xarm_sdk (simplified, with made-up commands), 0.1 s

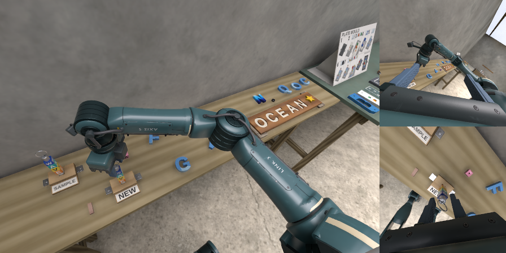R 520 14 131, 1 1 -100, 72 -69 0, 36. L 352 203 339, 37 -93 -7, -85 -37 38, 110. Base. Camera 218 28 632, 46 -44 -77, -61 -79 9
right.set_servo_cartesian([520.3, 14.1, 130.7, 179.9, -0.6, 46.3])
right.set_gripper_position(277)
left.set_servo_cartesian([352.1, 203.0, 338.6, 100.2, -67.3, 12.5])
left.set_gripper_position(850)
base.move(0.0, 0.0, 0.0)

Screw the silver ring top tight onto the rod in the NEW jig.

right.set_servo_cartesian([520.1, 14.2, 130.4, 179.8, -0.6, 46.3])
right.set_gripper_position(309)
base.move(-0.1, 0.1, 0.0)
